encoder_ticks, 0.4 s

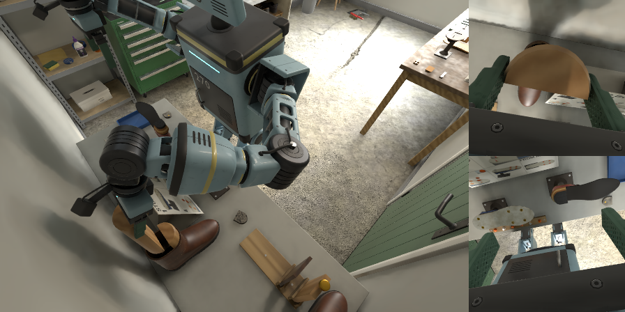R joints 131 26 -78 88 -60 115 -108, 382 -121 598, 0 0 -100, 0 -100 0, 110. L joints 114 46 -82 82 -93 93 33, 570 317 473, 34 -2 -94, -4 -100 1, 77. Torso joints 510. Base. Camera 516 606 981, -39 -42 -82, -74 67 1
3540,2345,1163,3050,1368,3356,818,110,3349,2574,1111,2975,990,3109,2426,77,510,0,0,2048

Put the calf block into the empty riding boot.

3540,2346,1163,3050,1368,3356,818,110,3337,2581,1109,2988,984,3097,2431,67,510,0,0,2048
